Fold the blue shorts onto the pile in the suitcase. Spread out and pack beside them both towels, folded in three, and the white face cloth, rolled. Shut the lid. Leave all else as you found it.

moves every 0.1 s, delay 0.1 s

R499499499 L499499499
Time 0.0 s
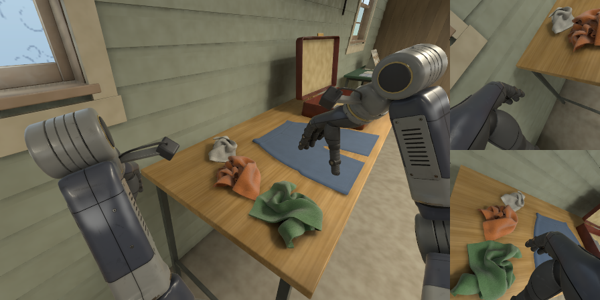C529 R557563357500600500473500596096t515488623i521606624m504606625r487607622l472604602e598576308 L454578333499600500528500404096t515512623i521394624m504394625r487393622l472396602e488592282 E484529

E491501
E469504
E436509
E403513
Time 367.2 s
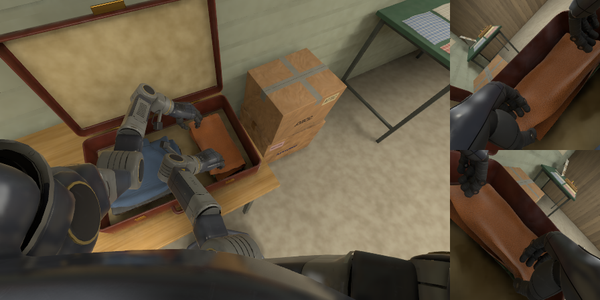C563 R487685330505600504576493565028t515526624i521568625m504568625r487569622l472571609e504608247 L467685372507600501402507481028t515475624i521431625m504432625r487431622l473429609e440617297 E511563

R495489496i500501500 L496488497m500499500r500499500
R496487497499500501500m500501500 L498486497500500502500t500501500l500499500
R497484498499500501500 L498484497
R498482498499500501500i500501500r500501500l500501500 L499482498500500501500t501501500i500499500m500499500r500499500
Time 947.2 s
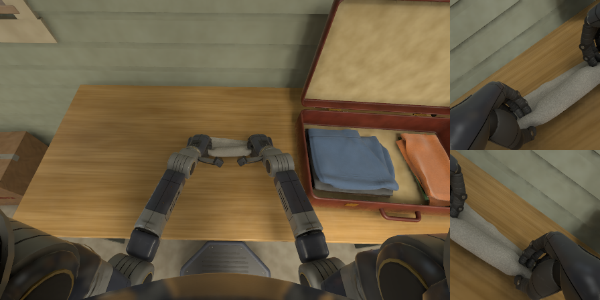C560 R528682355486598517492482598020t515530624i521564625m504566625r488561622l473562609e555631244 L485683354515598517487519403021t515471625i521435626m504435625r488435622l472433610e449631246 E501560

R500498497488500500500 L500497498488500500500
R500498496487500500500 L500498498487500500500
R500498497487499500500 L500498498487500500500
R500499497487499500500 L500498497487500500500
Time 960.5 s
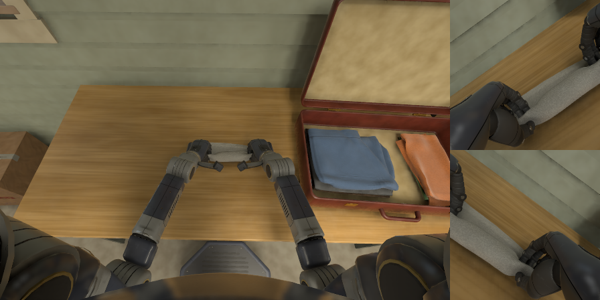C560 R528684350486598516491483598014t516535623i521564625m504564625r487561622l472561609e555631240 L485684349515598514488516402010t517463623i521438625m504437626r487441622l472441609e448630243 E501560

R500501499498501500500 L500501499498500501500r500502499
R500500499496501500500 L500500499496500500500
R500500499495500500500 L500500500495500500500m500505498
R500500499494500500500 L500500500495500500500
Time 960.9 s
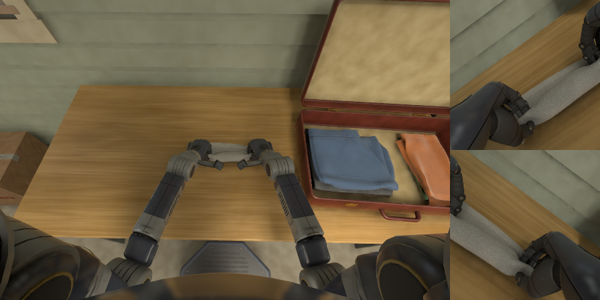C560 R528684350486598514492485599013t516536623i521564625m504564625r487561622l472561609e555631241 L485684349514598511488513402010t517463623i521438625m504438626r487442622l472441609e448631244 E501560

R500500499493500500500 L500499500494500500500
R500499500493500500500 L500499499493500500500
R500499500492500501500 L500498500492500500500
R500499499491500501500 L500498501491500500500
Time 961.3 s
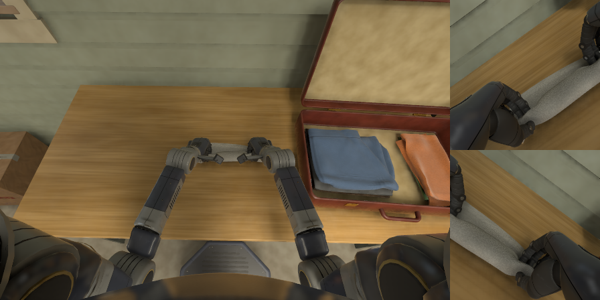C560 R528683350486599504492494599013t516536623i521564625m504564625r487560622l472561609e555631245 L485684349514599503488504401010t517463623i521438625m504438625r487442622l472441609e449631247 E501560

R500498499490500500500 L500498501491500500500
R500498500489500500500m500496499 L500498501490500500500
R500498500488499500500 L500497501489500500500
R500498500488500500500r500499500l500499500 L500497501489500500500
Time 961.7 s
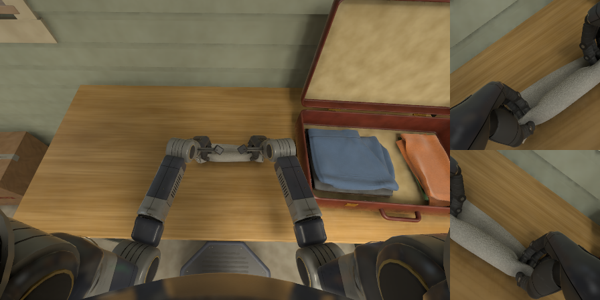C560 R528683349486598490492509599012t516536623i521563625m504563625r487560622l472561609e554630252 L485683349514598488488490401010t517463623i521439625m504439625r487442622l472441609e452630254 E501560

R499498499488500500500i500494498 L501498500488500500500
R499498499487500500500r500499500 L501498500486500500500
R500498499486500500500i500494499 L500498500486500500500
R500498498485500501500t501509497 L500498499486500500500r500501500
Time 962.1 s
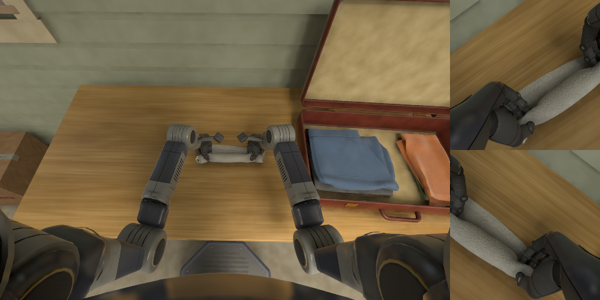C560 R528682349486595471492528596011t515535623i521562624m504562624r487559622l472560609e554629262 L485682348514594470488472405009t517464624i521439625m504439625r487442622l472441609e455629263 E501560

R500498497485500501500 L500499498485501500500
R500498498485500500500t501510497r500499500 L500499498485501500500
R499499498486500500500i500494498m501497499 L500499498486500501500
R499499497487500500500l501499500 L500499498486500501500l500501500
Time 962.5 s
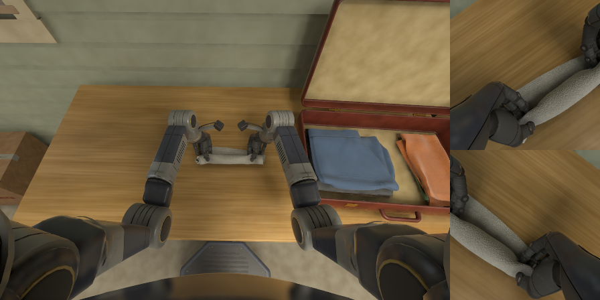C560 R528681347485585450491549587011t515535623i521561625m504562624r487559622l472560609e553625273 L485682347513585450488451414009t517464624i521440625m504440624r487443622l472441609e457625274 E501560

R500500497487500500500 L500500498487500500500
R500500498487500500500 L500500498488500500500
R500499497488500500500 L500500498488500500500
R500499497489500500500 L500500498489500500500
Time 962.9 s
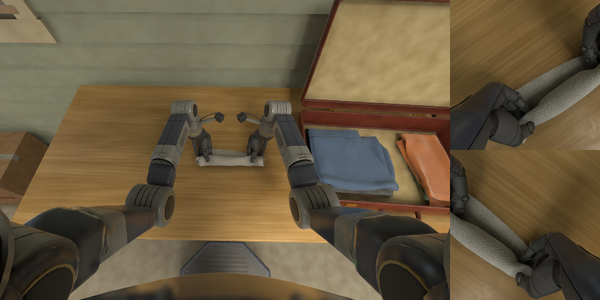C560 R528681345485574434491565575011t515535623i521561624m504561624r487558622l473559609e552620283 L485682346513574434488435425009t516464624i521440625m504440624r487443622l472442609e459620284 E501560

R500500497490499501500 L500500497490500500500
R499500497491499501500 L501500497490500500500
R499501497491500500500 L501500497491500500500
R500501497492500500500 L500500498492500500500t500488496
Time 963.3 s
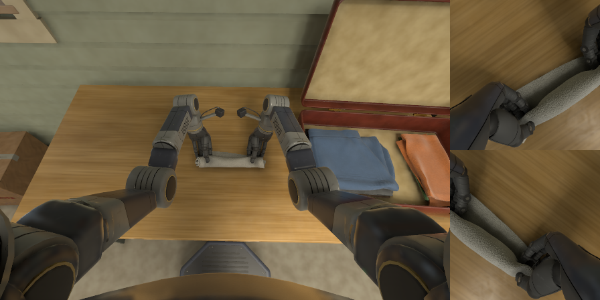C560 R528681344485561422490578562011t515535623i521561624m504561624r487558622l473559609e551612293 L485681344513560421489422438009t516464624i521440625m504440624r487443622l472442609e460612295 E501560

R500500497494500500500 L499500498494500500500
R500500497495500500500 L500499497495500500500
R500499497497500500500 Lr500501500
L500499498499500500500
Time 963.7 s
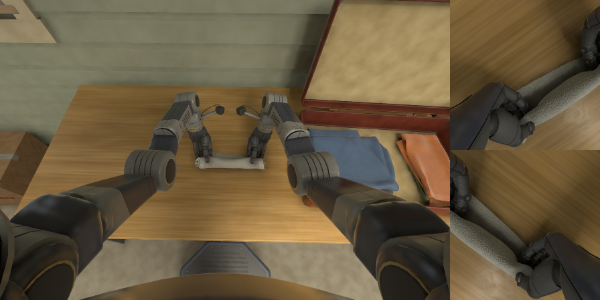C560 R528681343484554417490583555011t515535623i521560624m505561624r487558622l473559609e550608298 L485681344513553416489417445009t516464624i521440625m504440624r487443622l472442609e460607300 E501560

Rr500499500
hold
hold
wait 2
L499499497
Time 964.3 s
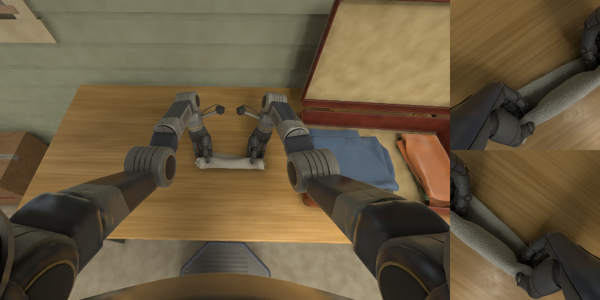C560 R528681343484553417490583555011t515535623i521560624m505561624r487557622l473559609e550608298 L485681344513553416489417446009t516464624i521440625m504440624r487444622l472442609e460606301 E501560

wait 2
L500499498
hold
R500499498501500500500t501509497i499496499l500501500 L500499498501500500500t500489497
R500499498503500500500t500504499i499498500m499500500r500503500l500503500 L500499498504500500500t499495498i499503499m500501500r500498500l500497500
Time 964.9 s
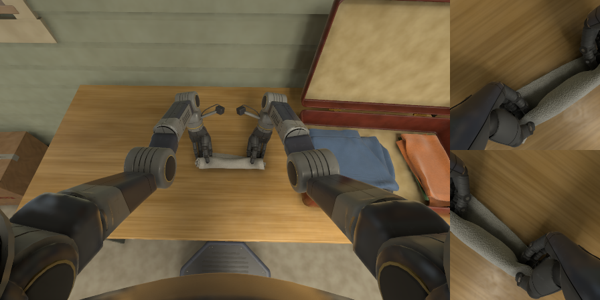C560 R528681343484553417490583555011t515535623i521560624m505561624r487557622l473559609e550608298 L485681344513553416489417446009t516464624i521440625m504440624r487444622l472442609e460607300 E501560

R501499499505500499500t500497501i500502501m499503501r500506500l500506500 L500499499506500500500t499502500i500499500m500498501r500495500l500494500
R501498499507500499500t500495501i500503501m500503501r500507500l500506500 L500498499507500500500t499504501i500498501m500498501r500494500l500494500
R500498499508500500500t500494501i500504501m500504501r500506500l500505500 L499498499508500500500t499505501i500497501m500496501r500495500l500495500
R500499499509500500500i500503500m500504501 L499498499508500500500
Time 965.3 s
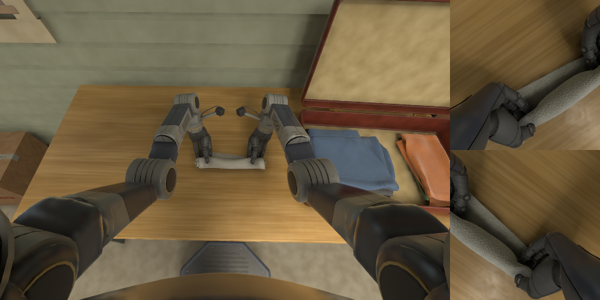C560 R528681343485559421491579561017t515531624i521563625m504562625r487563622l473565609e551613293 L485681344513559421489421439014t516467624i521439625m504439625r487439622l472437609e460612295 E501560

R500499499510500500500t500496500i500502500m500505501r500502500l500503500 L500498499509500500500t499503499i500498500m501496500r500498500l500498500
R500499499510500500500t500499500 L500499499510500500500
R500498500510500500500t500499500i500501500m500505500r500502500l500503500 L500499499511500500500i500498500m500498500r500498500l501498500
R500498500510500500500 L500498500511500500500
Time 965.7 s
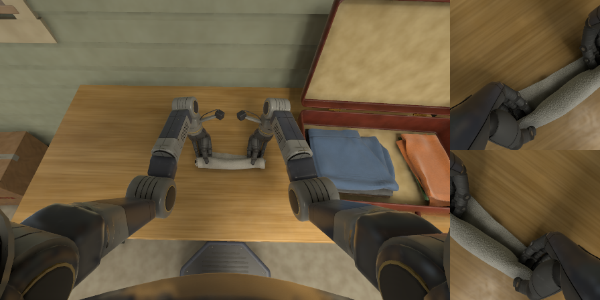C560 R528681344485570430491569572025t515526625i521566626m504566626r487566622l473568609e552619284 L485681344513570430489431429021t515471624i521436626m504435625r487436622l472434609e459619286 E501560

R500499500510500500500t500498500i500502500m500504500r500503500l500502500 L499498500510500500500t500501501i500498500m500499500r500497500l500497500
R500499500510500500500m500501500 L499499500510500500500m500499500
R500499500510500500500t500497500i500503500r500503500l500502500 L500500500511500500500t500502500i500497500m500498500r500497500l500497500
R500499500510500500500t500498500l500502500 L500500500510500500500
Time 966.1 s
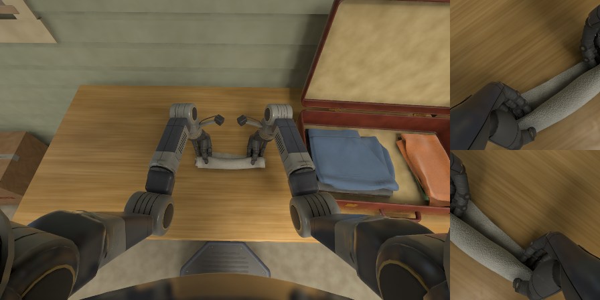C560 R528681345485580442491557581029t515525625i521568626m504571626r487569622l473571609e553623277 L485681345513580442488443419024t514473625i521434626m504433625r487433622l472431609e458623278 E501560

R500500500509500500500t500498500i500503500m500501500l500503500 L500499500509500500500t501503500i500498500m500498500r500498500l500498500
R500500500509500500500l500502500 L499499500509500500500
R500499500509500500500 L499499499510500499500l500499500
R500498499510500500500 L500499499510500499500m500499500l500499500
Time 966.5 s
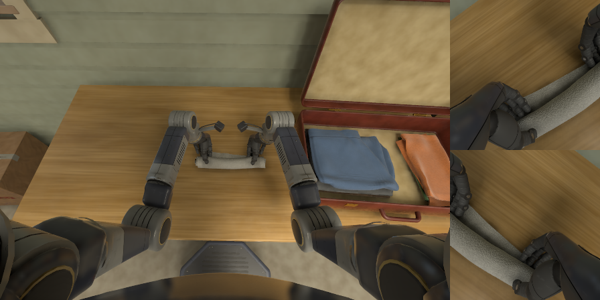C560 R528681346485588456491543590034t515523625i521571626m504572626r487571622l473574609e553627268 L485681347513589456488457410030t515476625i521431626m504431626r487430622l472429609e456627269 E501560

R500498498510500500500 L500498499510500500500
R500498498510501500500 L500498498510500500500
R500498498510501500500 L500498498510500500500
R500498498510500500500 L500498498509500500500
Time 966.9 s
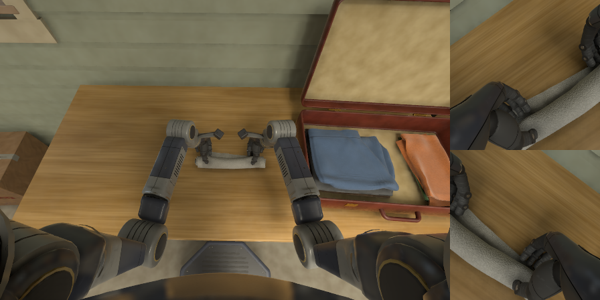C560 R528680346485594468491531595034t515522625i521572626m504572626r487571622l473574609e554629262 L485681347513594468488470405030t515476625i521431626m504430626r487430622l472428609e454629263 E501560

R500498498509500500500 L500498498509500500500
R500498498509500500500 L499498498508500500500
R500498498508500500500 L499498498507500500500
R500498497507500500500 L500498498507500500500
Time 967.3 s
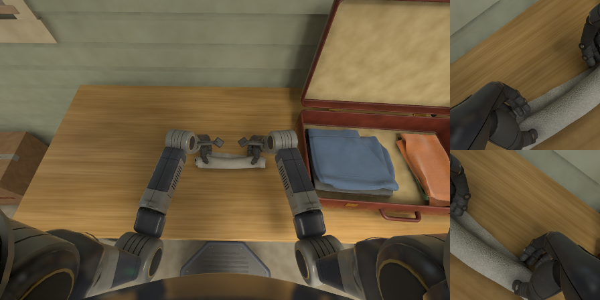C560 R528680346485597483491516598034t515522625i521572626m504572626r487571622l473574609e554630252 L485680347513598482488484402030t515476625i521431626m504430626r487430622l472428609e452630255 E501560

R500498498505500500500 L500499498505500500500
hold
hold
hold
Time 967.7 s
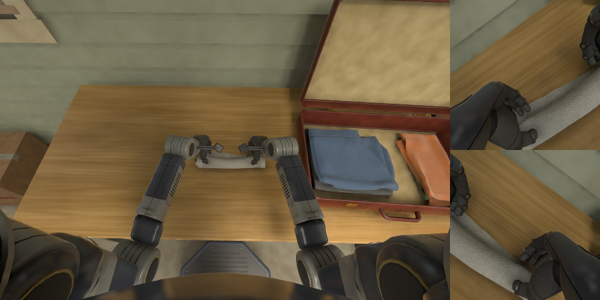C560 R528679346485598489492510599034t515522625i521572626m504572626r487571622l473574609e554630250 L485680347514598488487490401030t515476625i521431626m504430626r487430622l472428609e451630253 E501560

hold
hold
R499500500 L500500499
hold
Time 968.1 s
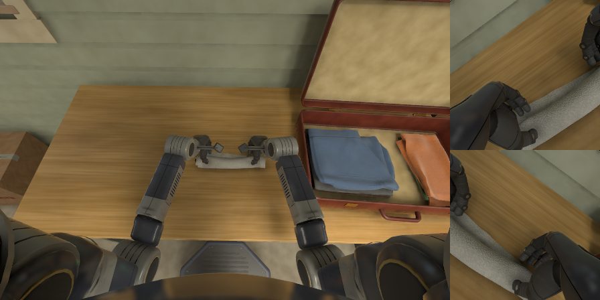C560 R528679346485598488492510599034t515522625i521572626m504572626r487571622l473574609e554630250 L485680347514598488487490401030t515476625i521431626m504430626r487430622l472428609e451630253 E501560

L500500500
hold
hold
R500499498504500499500i500499500m500499500 L500499498503499500500t500499500
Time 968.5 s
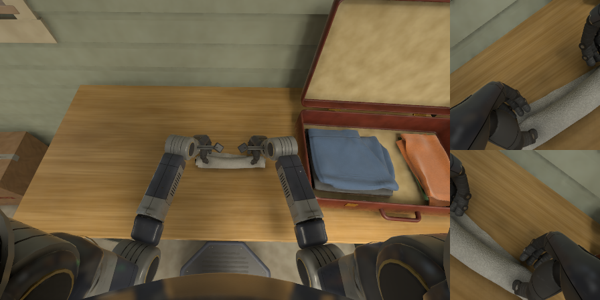C560 R528680347485598488491510599034t515522625i521572626m504572626r487571622l473574609e554630250 L485680347514598488487490401030t515476625i521431626m504430626r487430622l472428609e451630253 E501560

R500498497508500499500t500501500l500499500 L500498497507499500500m500501500r500501500l500501500
R500498496509500500500 L500498496509500500500
R500497496510500500500t500502500i500498500r500497500l500496500 L500498496509501500500t500498500i500502500r500503500l500504500
R501498496510500500500m500498500r500498500l500499500 L499498497509500500500m500502500r500501500l500501500
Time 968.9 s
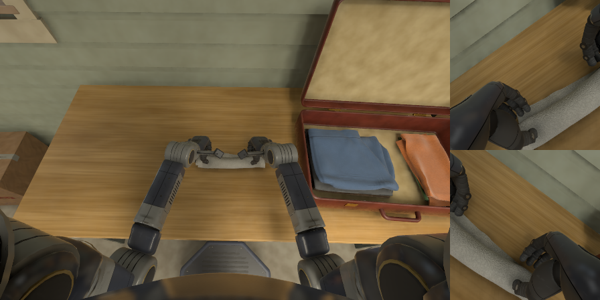C560 R528679346486599501492497600032t515523625i521570626m504571626r487571622l473572609e555631243 L485680347514599499488501401029t516475625i521431626m504431626r487432622l472430609e449631247 E501560

R500498496509500500500m500499500r500497500l500497500 L500498497509500500500m500501500r500503500l500503500
R500499497508500500500t500506499i500497499m500498499r500494500l500495500 L500499497507500500500t499498500i500502500m500502500r500501500l500501500
R500499497507500500500t500504500i500496500m500496500r500497500l500497500 L500499496506500500500t499496500i500503500m500504500r500503500l500503500
R500499496505500500500t500503500i500497500m500499500r500496500l500496500 L500499496504500499500t500495499i500504499m500502500r500506500l500506500
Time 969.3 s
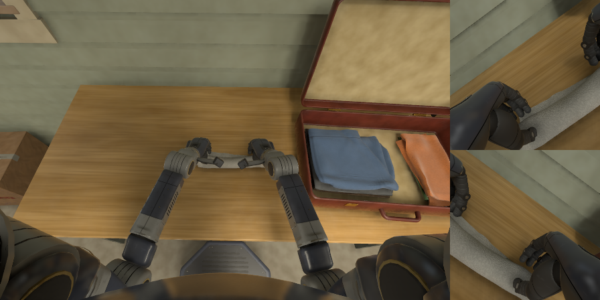C560 R528678346486598512491486599026t515527624i521568625m504569625r487566622l472568609e555630238 L485679346514599510488511401024t515473625i521434626m504433626r487434622l472432609e448631243 E501560

R500500495503500500500t501507498i500496499m500498499r500497500l500496500 L500499496503500500500t500496500i500505500m500503500r500504500l500503500
R500500496502500500500t500504500i500495500m500495500 L499500496t500497499i500502499r500505500l500505500
R500501495t500503500m500496500r500495499l500495500 L500501495501500500500t500493498i500504499m500503499r500504500l500504500
R500500495501500500500i500496501m500496501l500497500 L500500496t501487496i500507498m500504498r500504500l500505500
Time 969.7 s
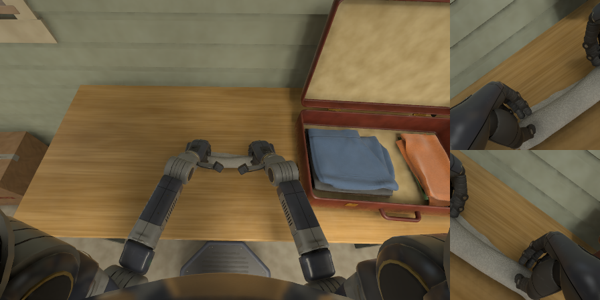C560 R528678344486598517491482598015t515532624i521562625m504564625r487561622l472563609e555630234 L485679345514598513488515402014t515467624i521439625m504437625r487440622l472438609e446630239 E501560

R500500496t500503500i500496500m500495500 L500499496t501487496
R500500498498500500500m500495500r500499500 L500500498498500500500t501492497
R500500499495500500500t500505499i500496499m500499499r500496500l500495500 L500501499495500500500t500495498i500503499m500502500
R500501501491500500500t501510497i500493498m500498499r500495500l500494500 L500501501490500500500r500501500
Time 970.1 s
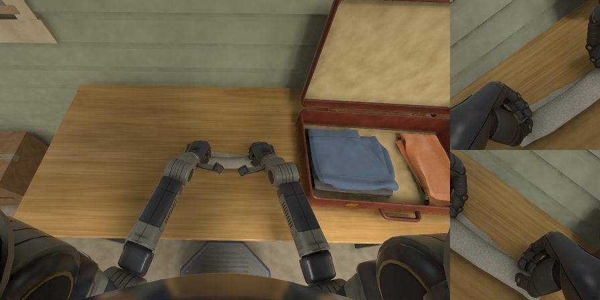C560 R528678343486598514491485598009t515535624i521558625m504559625r487558621l472560609e555630235 L485679344514598510488512401002t516458621i521442624m504440624r487443622l472441609e446630240 E501560

R500501502488500500500t501513496i500492498m500497499r500495500 L500501502487500500500t500495499i499504499m500502500
R500501502485500500500i499493497m500497499 L500501502485500500500r500501500l500501500
R500501501484500500500 L500502502483500500500i500505499m500502500r500502500
R500501501485500500500t501509497i499494498r500499500l500499500 L500501501484500500500t501494498l501502500
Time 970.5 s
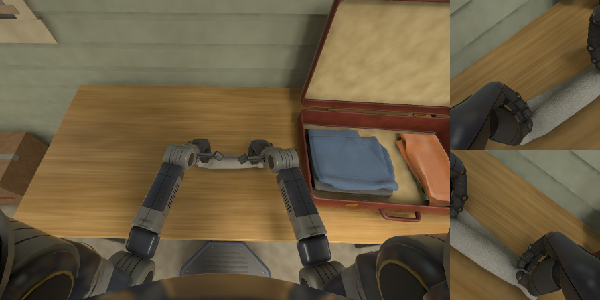C560 R528679343486599496491503600003t515538623i521556625m504558625r487553622l472555609e555631242 L485680344514599492488493401001t516458622i521443625m504441624r487443622l472442609e449631247 E501560

R499501500487500501500t501508498 L500501500486500500500m500502499
R499500500490500501500t501505499i500496499m500499500r500501500l500501500 L500500499490500500500t500495499m500502500r500501500
R500500499492500500500t500498500i501503500m500503501r500507500l500507500 L500500498493500500500t500497499i499503499m500501500l500501500
R500500497495500500500t500494501i501507500m500505501r501508500l500508500 L500500497495500500500t499500500i499501499m500499500r500499500l500498500
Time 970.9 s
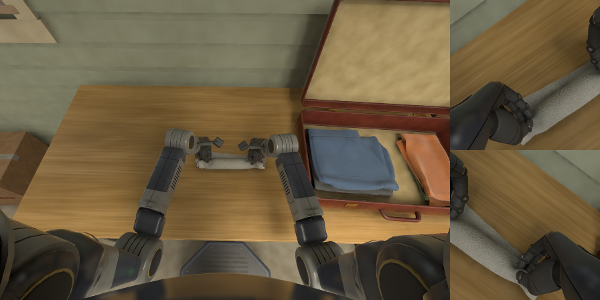C560 R528680343485596478491521597004t515538624i520556625m504558624r487554621l472555609e554630252 L485680343514595473488475404000t516458622i521444625m504442624r487445622l473443609e453630257 E501560

R500500496498500500500t500494501m500504501r500507500l500507500 L500500496t499506501i500497500m500497500r500494500l499494500
R500500496502500500500t500493501i500507501m500506501r500507500l500507500 L500501496502500500500t500511502i500492501m500494501r501493499l499491500
R500500495506500500500m500505500 L500501495506500500500t500510502i500493501r500492500l500493500
R500501495509500499500t500496500i500504500m500507500r500505500l501505500 L499500494509500500500t500509501i500493501m500493501r500490500l501493500
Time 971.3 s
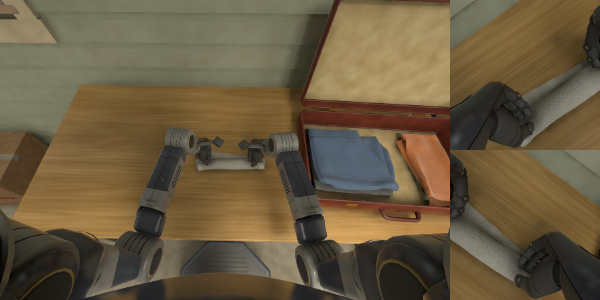C560 R528680342485596477492522597018t515531625i521563625m504563625r487563621l472565609e554630252 L485681342514595473488474404012t515466624i521439625m504438625r488440621l472436609e453630257 E501560

R500501494511500499500 L499500494511500500500r500492500
R499500494512500500500t500497500i500503500m500506501r500503500l500503500 L500500495512500500500t500505500i500496500m500493500r500492500l500496500
R499501495512500500500t500496499i500503500m500506500r500503500l500503500 L500501495512500500500i500497500m500494500r500494500l500497500
R500502496512500500500t500497500i500503500r500503500 L500502496511500500500t500503500i500497500m500494500r500497500l500497500
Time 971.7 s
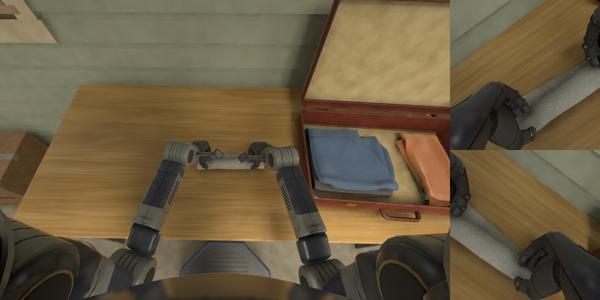C560 R528680340486599493492505600026t515527625i521567625m504570625r487567621l473570609e555631243 L485681341514598489488490401026t515473624i521433625m504431625r487430621l473431609e450631248 E501560

R500502496512500500500t500497500i500503500m500504500r500503500l500503500 L500502496511500500500t500503500i500497500m500495500r501500500l500497500
R500502496511500500500m500501500 L500502496511500500500m500499500r500501500
R500502496511500500500t500498500i500502500m500499500r500502500l500502500 L500502496510500500500t500502500i500498500m500501500l500498500
R500503496511500500500m500498500 L500502496510500500500m500502500
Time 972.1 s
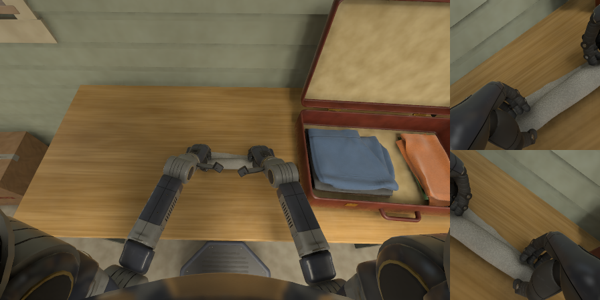C560 R528681340486598511491488599033t515524624i521570625m504574625r487571621l472573609e555630233 L485682340514599505488507401033t515476624i521430625m504427625r488428621l473427609e446630240 E501560

R500503496510500500500t500498500r500501500l500501500 L500502496510500500500t500501500i500499500
R500503497509500500500i500501500 L500502497509500500500
R500502498509500500500r500501500l500501500 L499502498508500500500
R501502498508500500500 L499502498507500500500
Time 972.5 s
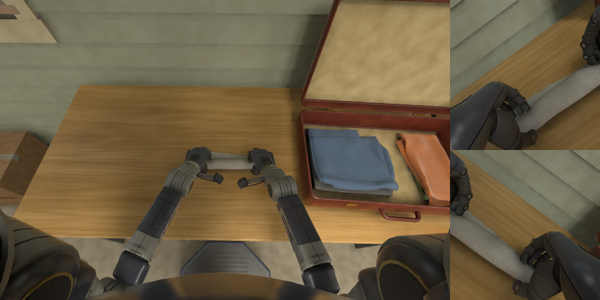C560 R528682339486596525491473596035t515522624i521571625m504572625r487572621l472574609e556628227 L485683340514597519488520403034t515477624i521429625m504428625r487428621l473426609e444629234 E501560

R501502498507500500500 L500502498507500500500t500501500i500499500r500499500
R500502499507501500500 L500502498506500500500
R500502498506500500500 L499501498505500500500
R500501498505500500500 L500501499505499500500
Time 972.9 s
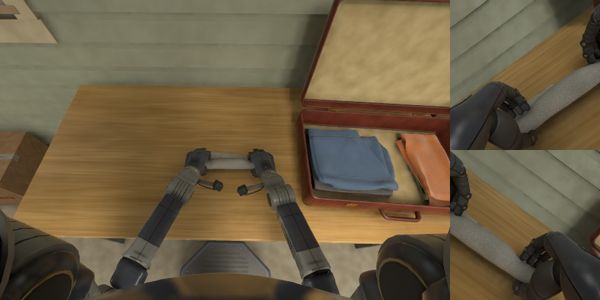C560 R528683339486592536492463593035t515522624i521572625m504572625r487572621l472574609e555628224 L484683340514595528488530405035t515478624i521428625m504428625r487428621l473426609e443629231 E501560

R500501499504500500500 L500501499504500500500
R500501499503500500500 L500500499503500500500
L500500499
hold
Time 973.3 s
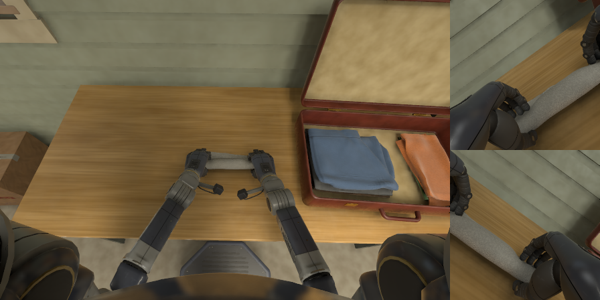C560 R528683339486590541491458590035t515522624i521572625m504572625r487572621l472574609e555627222 L485684340514593533488535407035t515478624i521428625m504428625r487428621l473426609e443628229 E501560

Rt501499500
hold
R500500500 L500499500499500500500
R500500502499500500500t501498500 L500499502
R500500503 L500499503499500500500
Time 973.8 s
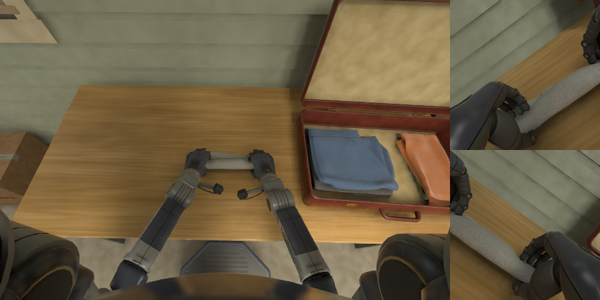C560 R528683340486591540491458591035t515522624i521572625m504572625r487572621l472574609e555627222 L485684340514594532488534407035t515478624i521428625m504428625r487428621l473426609e443628229 E501560

R500500504499500500500t500500501r500498500l500498500 L500500503498500500500t501499500r500503500l500502500
R500500504498500500500t500505500i500498500m500499500r500494500l500494500 L500500504497500500500i500501500r500501500l500499500
R500500504497500500500t500510498i500495499m500498499l500495500 L500500504497500500500t500499500i500500501r500502500l500501500
R500500505494500500500t500514497i499492499m500496500l500496500 L500500505496500500500t500495499i500502500m500501500r500504500l500504500
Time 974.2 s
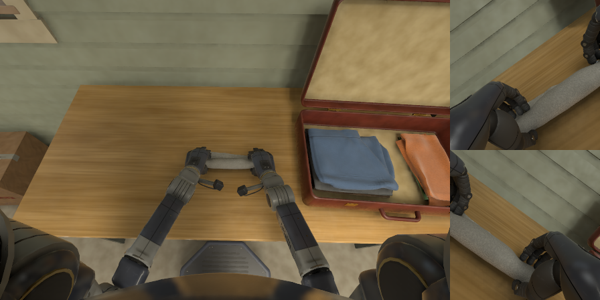C560 R528683341486592537491461592032t516524624i521571625m504572625r487569621l472571609e555628225 L485684342514595529488531406034t515478624i521429625m504428625r487429621l473427609e444629232 E501560

R500501506492500500500t500509498i499495499m500497500r500498500l500498500 L500500505495500500500t500491499i500505499m500502500l500505500
R500501506490500500500r500498500l500498500 L500500505495500500500t501490498i500506498m500503499r500504500l500504500
R501502506489500500500t500501500i500498500m500498500r500497500l500497500 L500501504495500500500t501491498i500505499m500503499
R500502505490500500500t500499501i500499500m500499500r500499500l500499500 L501501504495500500500m500503500r500503500l500502500
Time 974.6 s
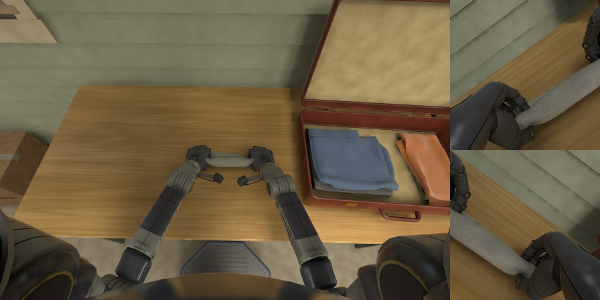C560 R528684344486596525491473596019t516533622i520566624m504568625r487566621l472567609e556629230 L485684344514596522488524404022t516469623i521433624m504431624r487434621l472432609e445630236 E501560

R500502503492500500500t499495501i500501500r500502500l500502500 L500501503495500500500t500495499i500503500l500502500
R500502502494500500500t499494502i500502501m500501501r500504500l500504500 L500501502495500500500t500494499i500505499m500503500l500502500
R499501502496500500500m500500501 L500501501496500500500t500494499i500505499r500501500l500502500
R499501501497500500500t500497501i501501501 L500501500497500500500t500494499i500506499m500503500r500502500l500502500
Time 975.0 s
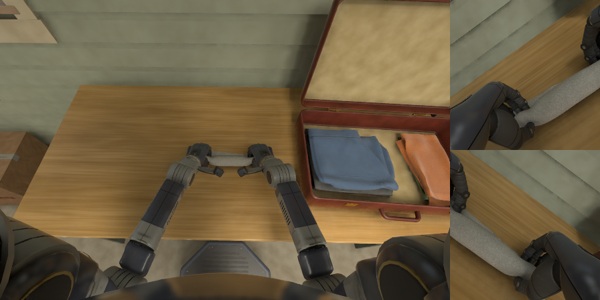C560 R528685345486598515491484598026t515527624i521568625m504568625r487568621l472569609e555630236 L485684345514598515488517402016t516465622i521435625m504434625r487436621l472434609e446630239 E501560

R500500500498500500500i501500500 L499501499498500500500l500502500
R500500500 Lt499496499i500505499r500502500l500502500
Rt500501500r500499500 L500501499499500500500t499498500i500504500r500503500l500502500
L500501499t499500501i500502500
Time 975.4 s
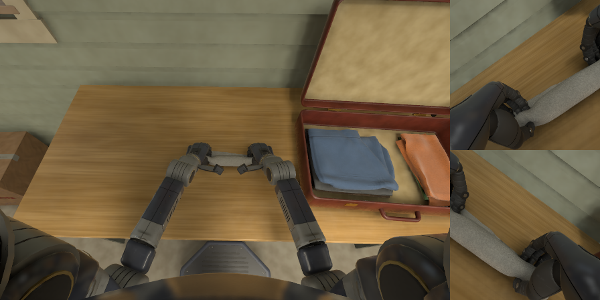C560 R528685345486598512492486599028t515525625i521568626m504567626r487569621l472570609e555630238 L485684345514598513488514402015t516465623i521435625m504435625r487437622l472436609e447630240 E501560

Rt500506500i500495500m500495500r500497500l500496500 Lt499499500i500503500l500501500
Rt500507500r500496500l500495500 Lt500492498i499506498m500504499r500502500l500502500
R500499499t500507500i500494500m500494500r500496500l500495500 Lt500489497i499507498r500502500
Rt500508499i499493499m500494499r500496500l501495500 L499501498m500504499
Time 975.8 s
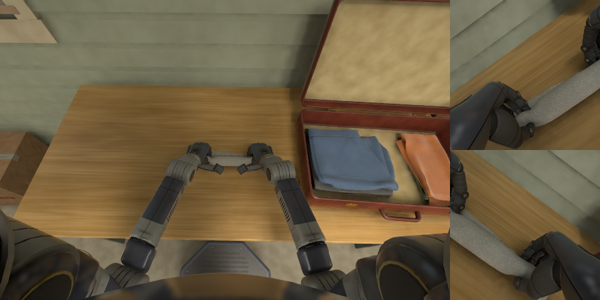C560 R528685345486598512492486599021t515529625i522565626m504565626r487565621l472566609e555630238 L485684345514598512488514402014t516465623i521436625m504436625r487439622l472438609e447630241 E501560

R500499499t500504499i499492499m500493499r500496500l501495500 Lt500490497i500507498m500504499r500502500
Ri500492499m500493499r500495500l500495500
Ri500492499m500493499r500495500l500495500 Li500508498l500501500
Ri500492499m500492499r500495500l500495500
